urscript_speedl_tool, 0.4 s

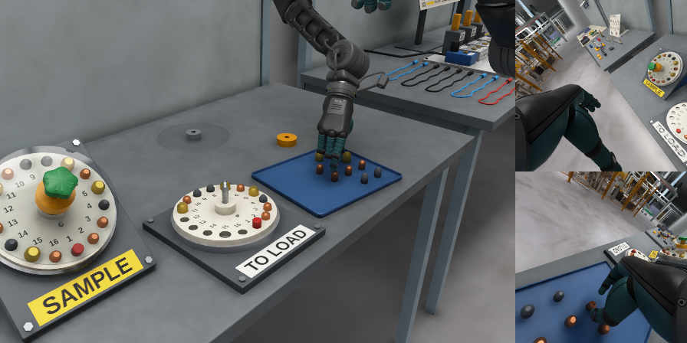R 176 456 913, -1 100 0, -35 0 -94, 16, tips 15 25 124, 15 69 126, 6 43 74, -10 41 66. L 156 71 589, 0 100 0, 68 0 73, 96, tips 15 12 123, 21 -106 124, 4 -106 125, -13 -107 122. Base. Camera 507, 1 47 88, 100 -1 0

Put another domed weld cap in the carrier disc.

speedl(in_tool([-0.002, 0.003, 0.058, 0.01, 0.02, 0.00]), a=5) # right
rq_move(214) # right
set_thumb([0.000, 0.000, 0.000]) # right
set_index([0.000, 0.000, 0.000]) # right
set_middle([0.000, 0.000, 0.000]) # right
set_ring([0.000, 0.000, 0.000]) # right
speedl(in_tool([0.000, 0.000, 0.000, 0.00, 0.00, 0.00]), a=5) # left
rq_move(0) # left
set_thumb([0.000, 0.000, 0.000]) # left
set_index([0.000, 0.000, 0.000]) # left
set_middle([0.000, 0.000, 0.000]) # left
set_ring([0.000, 0.000, 0.000]) # left
set_base([0.000, 0.000, 0.000])
